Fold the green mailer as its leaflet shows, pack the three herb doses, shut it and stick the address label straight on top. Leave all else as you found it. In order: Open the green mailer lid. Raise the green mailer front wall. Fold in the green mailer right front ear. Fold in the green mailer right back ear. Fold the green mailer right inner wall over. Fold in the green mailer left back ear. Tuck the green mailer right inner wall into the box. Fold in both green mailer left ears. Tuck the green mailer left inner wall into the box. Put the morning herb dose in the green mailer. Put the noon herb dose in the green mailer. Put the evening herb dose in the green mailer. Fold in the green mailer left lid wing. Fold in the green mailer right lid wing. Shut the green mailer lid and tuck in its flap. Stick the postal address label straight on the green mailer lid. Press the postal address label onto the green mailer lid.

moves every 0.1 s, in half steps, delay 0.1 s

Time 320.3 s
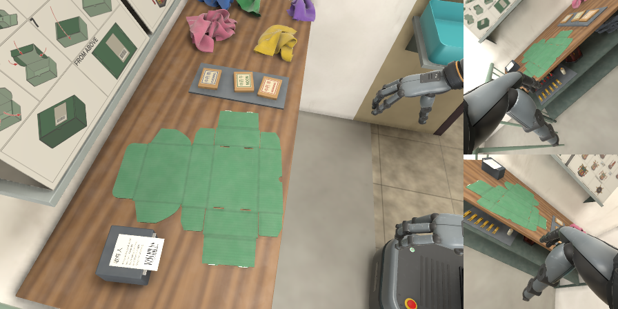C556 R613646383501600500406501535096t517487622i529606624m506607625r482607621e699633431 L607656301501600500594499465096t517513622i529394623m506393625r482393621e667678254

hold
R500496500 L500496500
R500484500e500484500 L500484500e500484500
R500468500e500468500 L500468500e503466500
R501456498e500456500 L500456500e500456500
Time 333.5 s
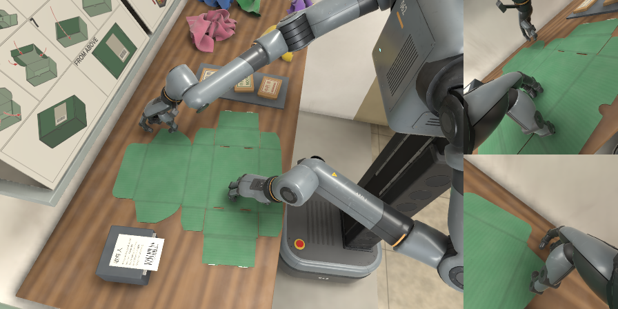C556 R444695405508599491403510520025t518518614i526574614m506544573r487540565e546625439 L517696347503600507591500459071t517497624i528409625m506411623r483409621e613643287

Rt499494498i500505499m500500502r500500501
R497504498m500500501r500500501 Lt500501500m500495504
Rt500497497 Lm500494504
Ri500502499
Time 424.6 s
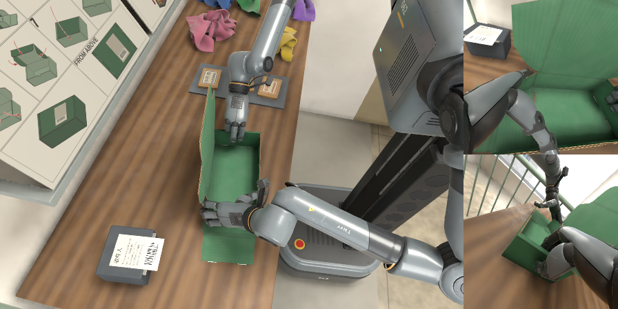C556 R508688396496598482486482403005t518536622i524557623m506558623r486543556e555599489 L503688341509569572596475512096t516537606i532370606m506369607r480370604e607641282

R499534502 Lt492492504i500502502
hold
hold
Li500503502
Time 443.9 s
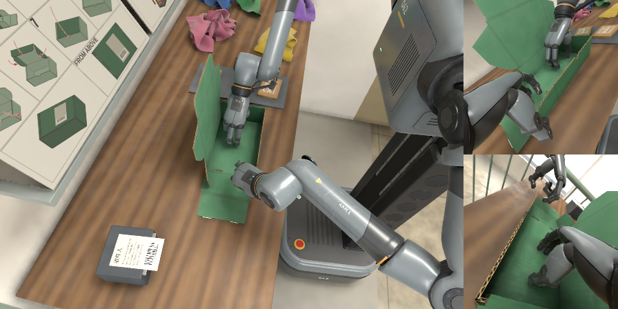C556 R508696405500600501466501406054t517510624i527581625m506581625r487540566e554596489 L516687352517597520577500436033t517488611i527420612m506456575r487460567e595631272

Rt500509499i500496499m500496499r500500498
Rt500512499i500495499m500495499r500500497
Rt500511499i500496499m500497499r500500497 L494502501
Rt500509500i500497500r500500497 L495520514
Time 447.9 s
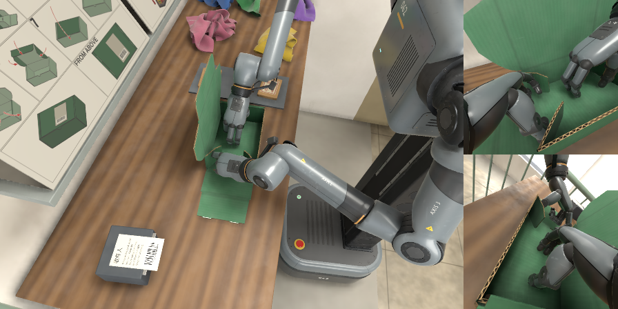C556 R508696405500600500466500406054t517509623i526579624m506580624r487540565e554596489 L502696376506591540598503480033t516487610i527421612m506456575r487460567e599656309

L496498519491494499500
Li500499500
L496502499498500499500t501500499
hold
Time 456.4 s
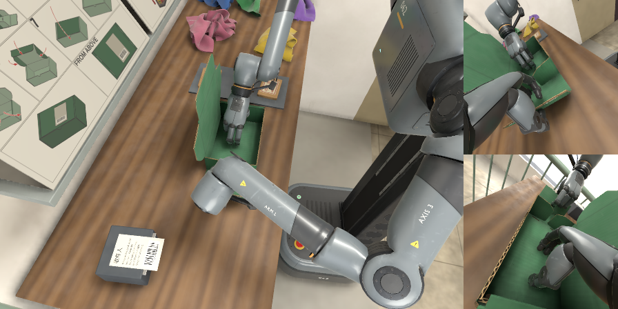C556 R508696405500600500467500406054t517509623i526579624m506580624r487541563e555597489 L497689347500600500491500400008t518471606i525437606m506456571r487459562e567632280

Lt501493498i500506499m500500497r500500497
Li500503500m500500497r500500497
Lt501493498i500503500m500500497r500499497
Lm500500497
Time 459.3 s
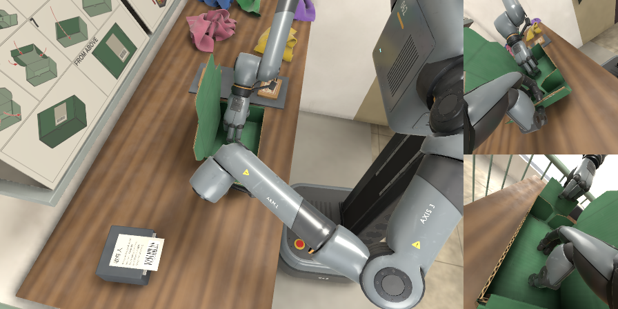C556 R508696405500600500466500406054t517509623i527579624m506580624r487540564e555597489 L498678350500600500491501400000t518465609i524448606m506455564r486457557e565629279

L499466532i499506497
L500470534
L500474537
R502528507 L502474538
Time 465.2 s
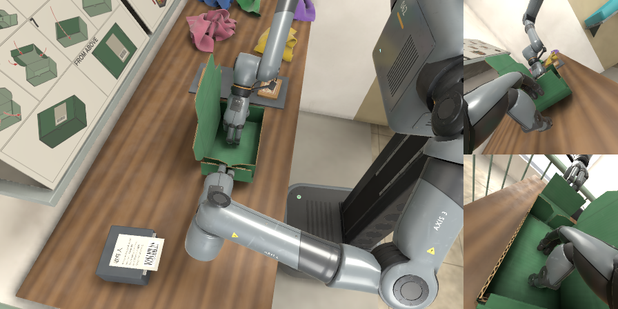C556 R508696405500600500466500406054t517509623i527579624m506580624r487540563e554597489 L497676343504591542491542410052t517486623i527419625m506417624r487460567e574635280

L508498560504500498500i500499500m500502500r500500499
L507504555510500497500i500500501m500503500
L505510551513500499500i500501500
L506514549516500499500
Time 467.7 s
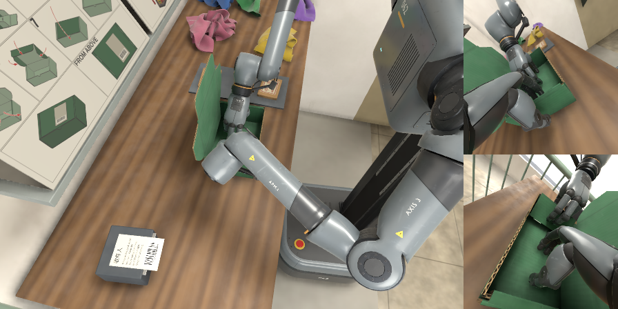C556 R509696405500600500466500406053t516511623i527581624m506580624r487540564e555597489 L502687368499600508489508401044t517480623i527421624m506419624r487458562e566638287

L492520487498498496500
Rt501502500i500499500 L492522484484496495500
L490524480469494495500
L490524480466494495500
Ri500499500 L490524483468496496500
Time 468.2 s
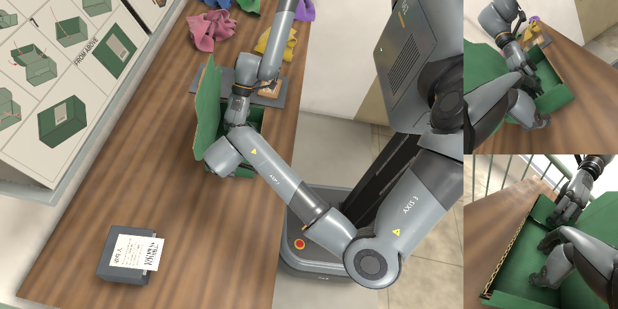C556 R509696405500600500466500406053t516512623i527581624m506580624r487540565e555597489 L502687367499600494490494401044t517480623i527421624m506419624r487458562e562636289

L489522485470498498500
R500528503t501501501 L489520485472496497500
L489520485481496496500
Rt501501501
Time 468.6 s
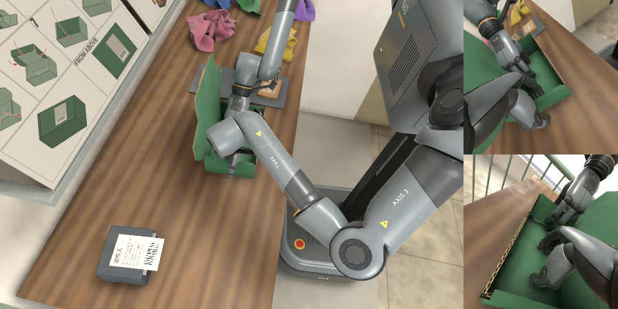C556 R509696405500600500466500406053t516511623i527581624m506580624r487540565e555597489 L502687367497597476491476403044t517480623i526421624m506418624r487458561e558635291

Rr500500501 Lr500501502
hold
hold
L490508483509498494500
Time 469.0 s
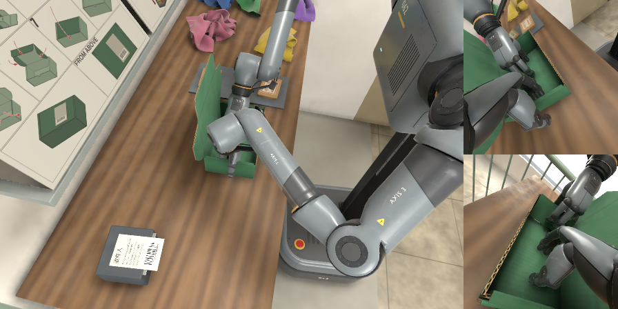C556 R509696405500600500466500406053t516511623i527581624m506580624r487540566e554597489 L502687367497596474491473404044t517480623i526421624m506419624r487459561e557635291

Rt501502500r500500499 L490498480520498493500
L490492480520496493500
L491492481518496493500
L493498485511498495500
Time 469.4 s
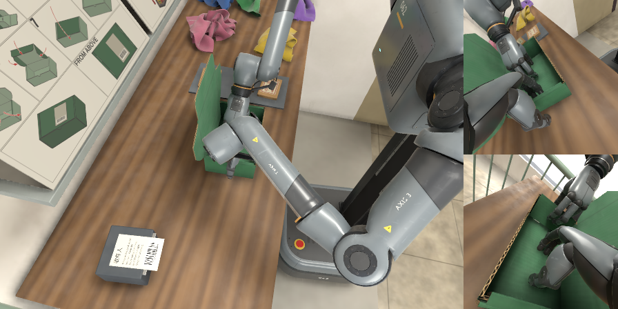C556 R508696405500600500467500406054t516510623i527579624m506580624r487540565e554597489 L501685365500599486491486401046t517480623i527419625m506417625r487459563e560635288

L494508488
L493518490
Rt500502501 L493526490
L495532489
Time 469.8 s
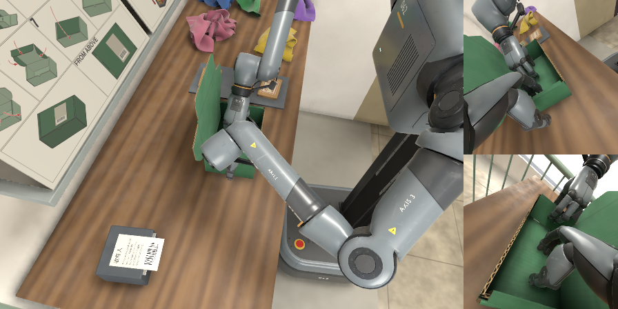C556 R509696405500600500467500406053t516511623i527581624m506580624r487540565e554597489 L501686364500600490491490401045t517480623i527419624m506417624r487459563e561635287

R501528506r500500501 L495538486
L495540486
hold
Lt500497500i500505500m500506500
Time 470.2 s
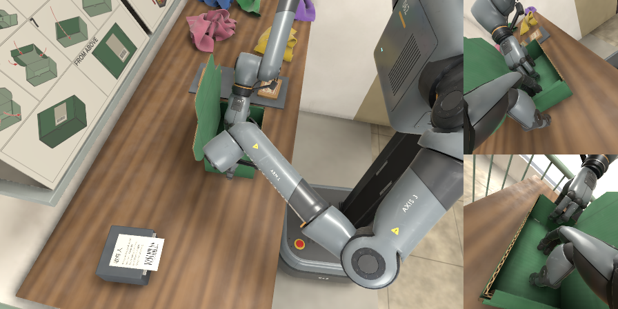C556 R509696405500600501466500406052t516512623i527581624m506580624r487540565e554597489 L501686365497600492491491401043t517480623i526421624m506420624r487459561e562635287

L496536485494498491500
Lt500497500i500505500
Lt500497499i500505499m500505499
L496538482t500496499i500506499m500506499
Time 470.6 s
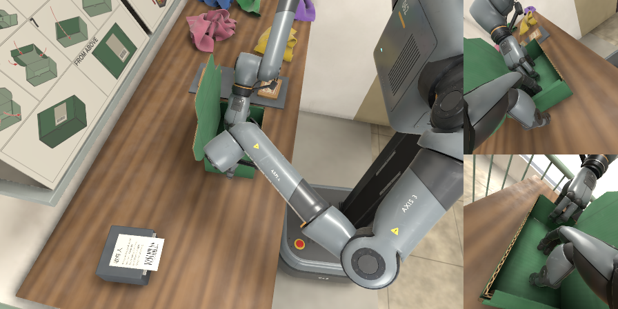C556 R509696405500600501466500406052t516512623i527581624m506580624r487540566e554597489 L501687365496600491491491401036t517476623i526425624m506423625r487459561e562635287

L496542482t500495499m500506499r500500501
Lt500495500i500506500m500506499r500500501
Lt500506501i500501500m500503500r500500504
L495540479
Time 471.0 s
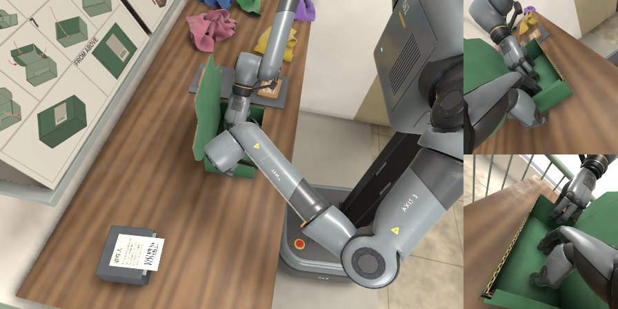C556 R509696405500600501466500406052t516513623i527581625m506580624r487540566e554597489 L501687365496600492490491401029t517472623i526427624m506426624r487459560e562636287

Lr500501506
Li500501500r500501506
Lm500504499r500500506
Lr500500507
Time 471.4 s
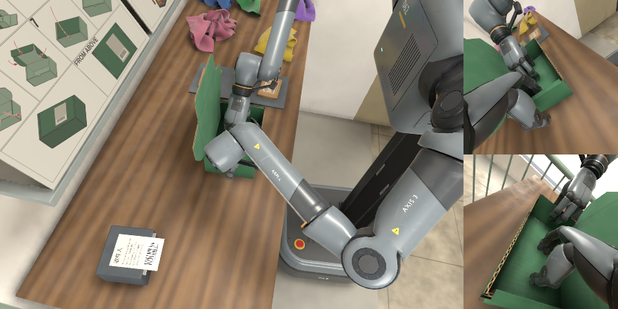C556 R509696405500600501466500406052t516512623i527581624m506580624r487540566e554597489 L501687365495600492490491401037t517479623i526426625m506425625r487460562e562635287

Li500502500m500505499r500500508
Lm500505499r500500508
L495538484497496488500t500498500i500500501m500503499r500500506
L495532489508498486500t500496500i500499500m500502499r500499502
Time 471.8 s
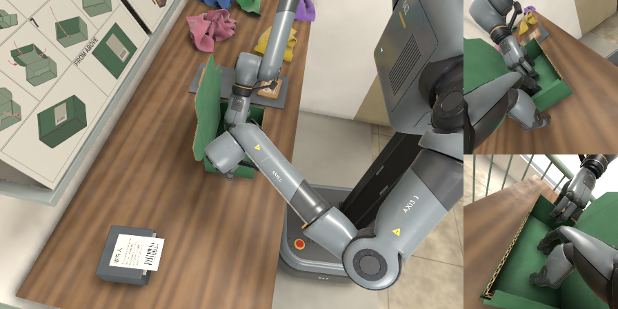C556 R509696405500600501466500406052t516512623i527581624m506580624r487540566e554597489 L501687365495600493491492401037t517479623i526426625m506425625r487461566e563636287

L496524492522498484500t500494500i500500499m500501499r500499501
L497514498531498485500t500490500i500500499
L498506503531498488500t500490500
L496502505520498490500t500501500m500502500r500501499
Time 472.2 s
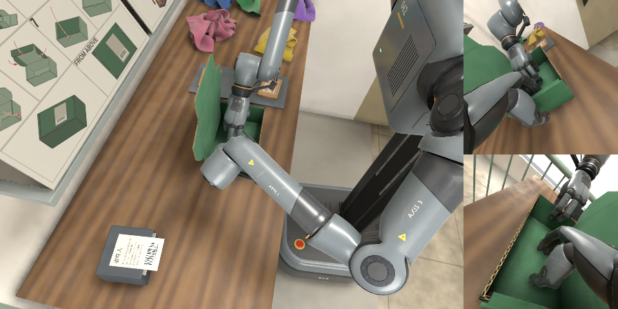C556 R509696405500600501467501406053t516510623i527579624m506580624r487540566e554597489 L501687365500599511491511401029t517471623i526426624m506425625r487459567e566637286

Rt501503500 L496502505t500501499i500503500m500504499r500500498
Rt501504500r500500499 L496502505t500498498i500505500m500506499r500500497
L496502505t500495498m500506499r500500497
L496502505t500495499i500504500m500506499r500500497
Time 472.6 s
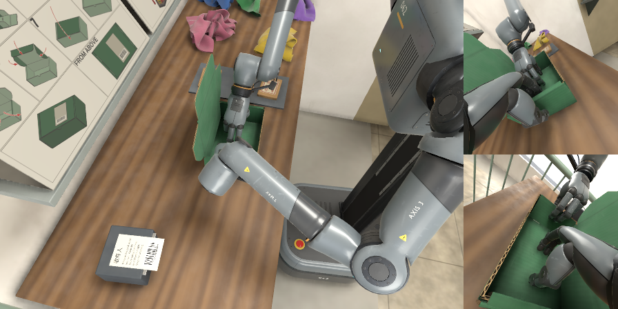C556 R509696405500600500467500406053t516510623i527579624m506580624r487540565e554596489 L501687366503599517492517402024t517468622i526429624m506427624r487460565e567638286

L496502505t500496499i500503499m500505499r500500497
Rt501502500 Li500503499m500505499r500500497
Lt500498500i500503500r500500497
Rt501502501 Li500502500r500500497
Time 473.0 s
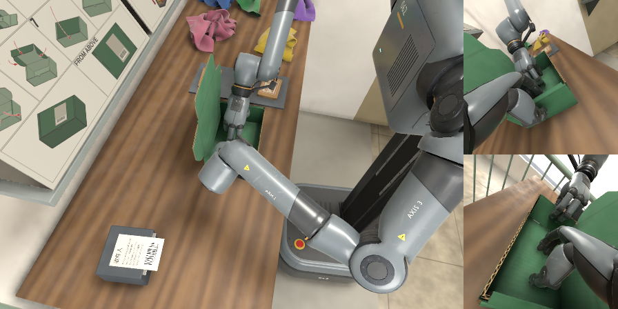C556 R509696405500600500467500406053t516510623i527580624m506580624r487540565e554596489 L501687367503599517492517402017t517464621i525432624m506431624r487460561e567638287

Lt500497500i500502500m500504499
Rr500500501 Lt501496499i500502499m500504499r500499498
Li500503499m500504499
Li500503500m500504499r500499499
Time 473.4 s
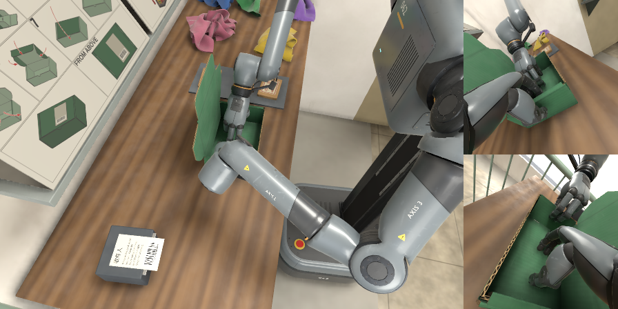C556 R509696405500600501467501406053t516510623i527579624m506580624r487540565e554596489 L501687367503599517492517402014t517463621i525434623m506432624r487459557e567638287

Rt501503500 Lt500497499i500502500r500499499
Rr500500499 Lr500499499
hold
Lr500499500
L499508502t500497499m500503499
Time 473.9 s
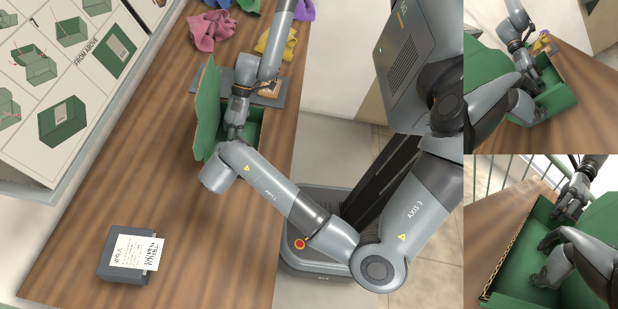C556 R509696405500600500467500406053t516510623i527579624m506580624r487540565e554596489 L501687367503599517492517402012t517463621i525435624m506433624r486458556e567638287

L498516503502502501500
Rt501502501 L499520504
Rr500500501 L499524504500500500500t501496499i500501500m500502500
L501530506498500499500i500501500
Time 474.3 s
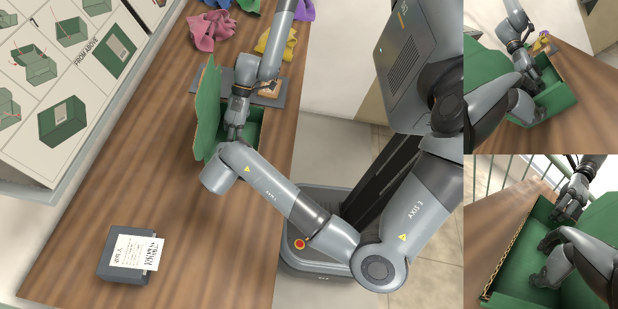C556 R509696405500600500467500406053t516510623i527579624m506580624r487540565e554596489 L501687367502598518491518402011t517463621i525435624m506435623r486457556e567638287

R501528508498502499500 L502536504498502499500t501496500m500502500
Rt501503500
Rr500500499 L503534502
R500528507
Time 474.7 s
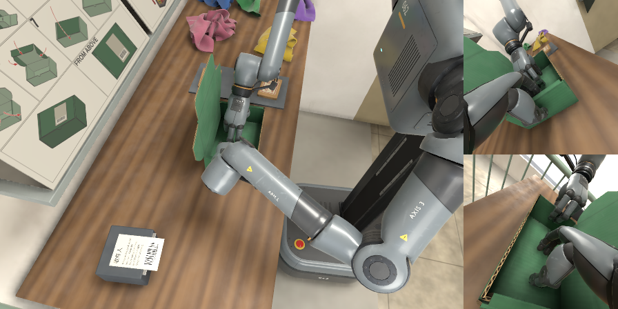C556 R509696405500600501466501406053t515511623i527580624m506580624r487540565e555597489 L501688368498598518490518402012t517465623i525436624m506436623r486457556e568639287

hold
L502532501t501492498i500501500m500501500
L502522501t501485495i500505499m500505498r500501502
Rt501502500 L500512503t502482493i500506498m500506497
Rr500500501 L499500504t502480492i499507498m500508497r500500501
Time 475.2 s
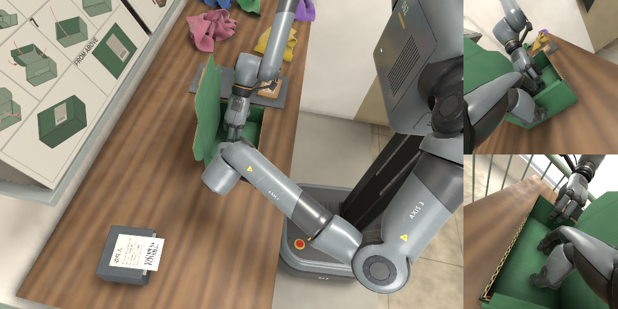C556 R509696405500600500466500406053t515510623i527579624m506580624r487540565e555597489 L501688368498598518490518402010t517464622i525438623m506437623r486457556e568639287

Rt501502501 L499492504
L500490507m500507498
Lt503481492i500504499
Rt501503500 Lm500506498
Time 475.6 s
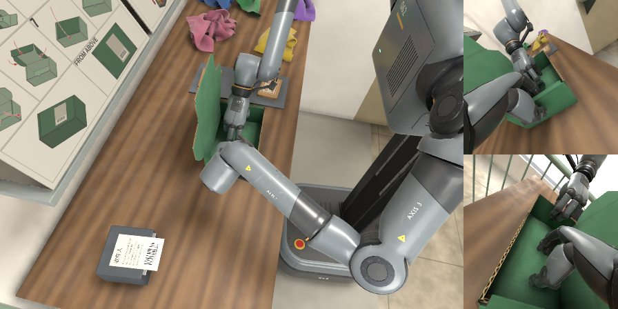C556 R509696404500600500466501406053t515509623i526578624m506580624r487540565e555597489 L501687368501599517490517402005t516462622i525442622m506440622r486457557e568638287

Rt501505500r500500499 L499494509501500498500t504480492i500504499
L499496509t504481493
Rr500500498 L500502507t504483494m500505499
L500510507i500502500m500504499
Rt501504500 L501518506t503485495
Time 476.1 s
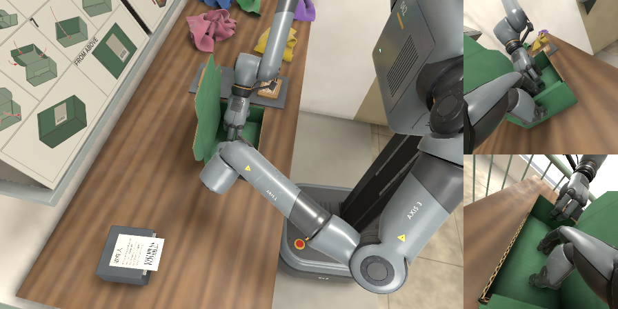C556 R509696405500600500466501406053t515510623i526579624m506580624r487540564e555597489 L501688368501598517490517402005t516463622i525442623m506441623r486457557e567638287

Rt501503501 L501526506m500503499
Rr500500501 L502532504t503486495
L502540504t502486495i500502499
L502540504
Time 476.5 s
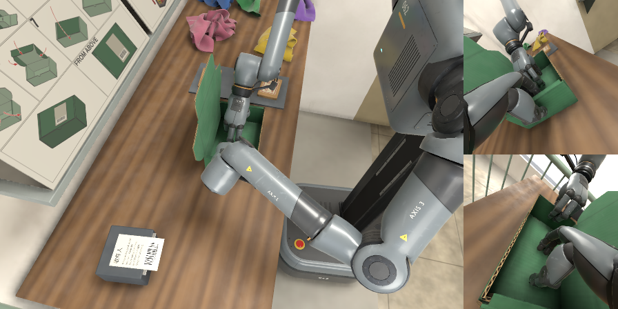C556 R509696405500600501466501406053t515511623i527579624m506580624r487540564e555597489 L501688368499598518490518402005t517463622i525442623m506441623r486456557e568638287

hold
Rt502503500 Lt502487496
Rt502504500
Rm500499500r500500499
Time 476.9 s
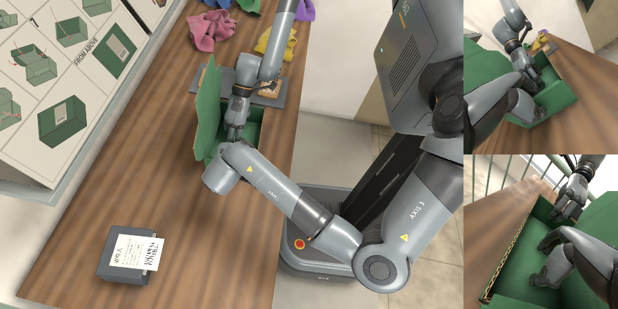C556 R509696405500600501466501406053t515511623i527579624m506580624r487540564e555597489 L501688368498598518490518402005t517463622i525442623m506441623r486456557e568639287

Rt502503500 Lt501489497i500501500
L503534502t501496499m500501500
Rm500501500 L502530501496500492500t500501500i500499500m500499500r500500501
Rt501502500r500500501 L502526501m500498500
L503522500495498494500t500501500i500498500m500498500r500500501
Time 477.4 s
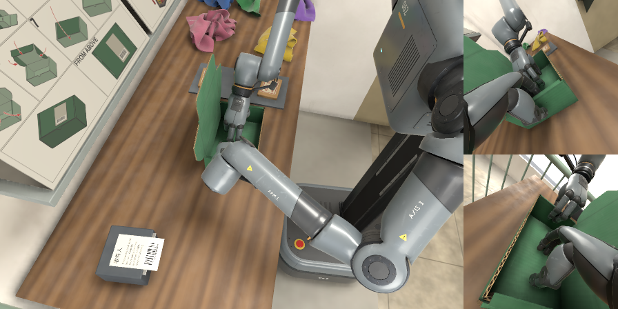C556 R509696405500600500466500406053t515511623i527580624m506580624r487540564e555597489 L501689368498599517489517402009t516466623i525441623m506440623r486456556e568639287

L501518498493498492500t500501499i500497500m500497500
Rr500500501 L501514498t500506500i501494501m500495501r500500502
L501512498495502494500t501509500i501494501m500494501r500503504
R500528507 L500506497494500495500t501505501i500497501m500498501r500502505
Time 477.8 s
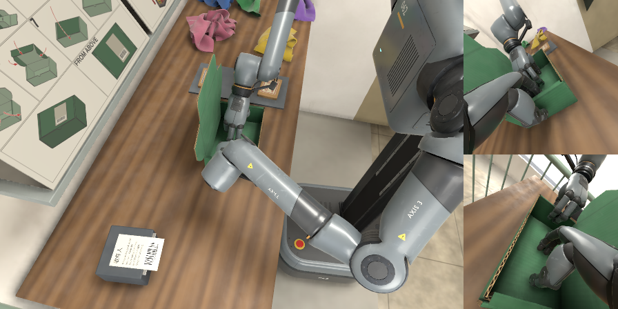C556 R509696405500600500466500406053t515511623i527580624m506580624r487540565e555597489 L501688368499599515490515402017t516469623i525437624m506435624r486456557e568638287

L498492496485500497500t500507501i501493501m500494501r500502509
L496474499476500500500t500506500i501493500m500494500r500501508
Rr500500501 L494450501480500500500t500505500r500501506
L497436498491498499500t500501500i500499500m500499500r500500502
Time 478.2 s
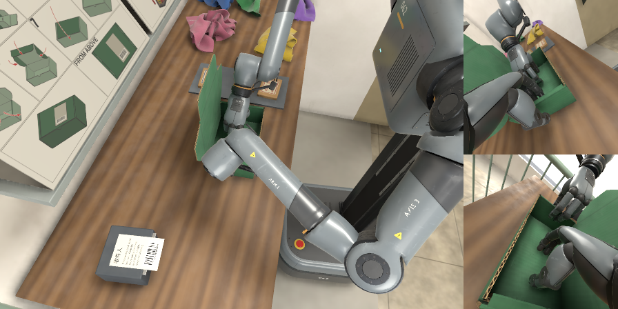C556 R509696405500600500466500406053t515510623i526579624m506580624r487540565e555597489 L502684367500600502490502400032t517478623i526429624m506429624r487460566e565636286

Rt501502501 L497444488498492493500t500505500i500495500m500495500
R501524508 L498462476501484486500t500507500i501493500m500493500r500500499
R499504509e502494504 L496478465501476481500
R494476508 L496488458503472480500
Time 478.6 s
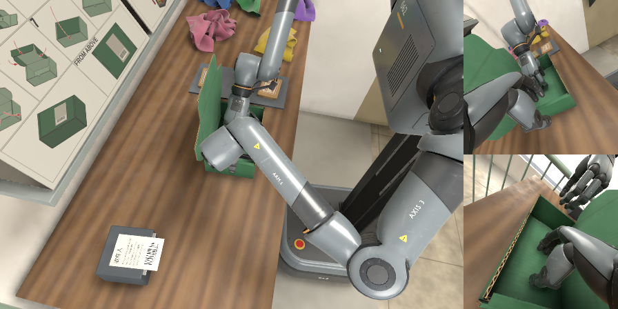C556 R509696405501600501466501406052t516512623i527580624m506580624r487540566e554596489 L502672362508600501502501400046t517484623i526422624m506422624r487460567e564632282

R495440506499502502500 L500490456504470478500
R505416506t501501500i500501500r500500501 L506488455504470478500
R513410512 L505488456503472480500
R510440510 L500494470501482486500
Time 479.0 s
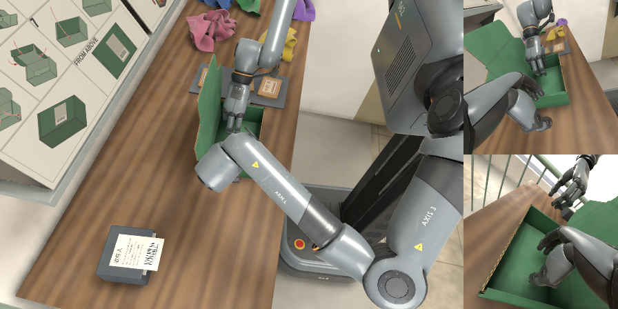C556 R509680407500600500465500406052t517512623i527581624m506581624r487540567e558584494 L503669352523597508525502403048t517485623i526421624m506421624r487460567e569631277

hold
hold
R500502500
L502500501
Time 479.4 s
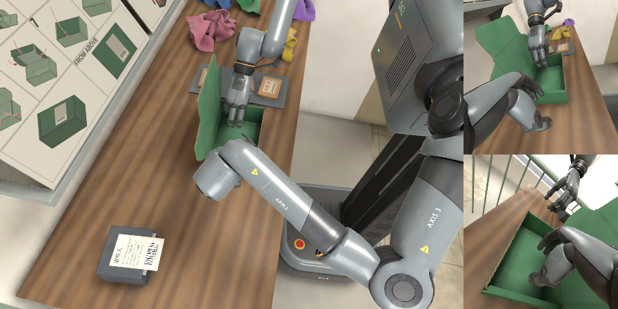C556 R509677408500600500465500406052t517512623i527581624m506581624r487540567e559582494 L502669351526596508528501404048t517485623i526421624m506421624r487460567e570630277

R503498500t500499500m500501500 L503498500
R509482511500510500500t500494500i501506500m500507500 L499494487504486495500t500506500i501494500m500494500
R520458530502524501500t500488500i501512500m500512500 L498490469507466488500t500511500i501489500m500488500
R525458543500532503500t500484500i501515500m500516500 L501488464511460485500t500516500i501486500m500484500
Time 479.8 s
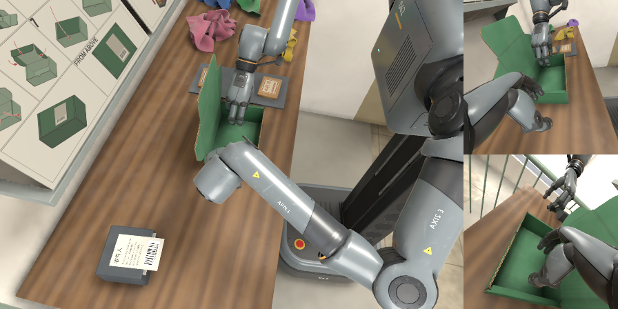C556 R511674410500600500460500408059t517509624i527585625m506585624r487540567e561582496 L502668349528595512535502406055t517489623i527417624m506417624r487460567e571630276

R526478546500534503500t500484499i501515500m500517500 L501490471511462488500t500515500i502484500m500483500
R523494546502536501500t500486498i501511499m500514500 L496492478511464491500t500516499i501487500m500484500
R519500546503536500500 L491494479510466493500t500511498i501492500m500489500
R519502546502534501500i500504499 L491494479509466491500i500496500
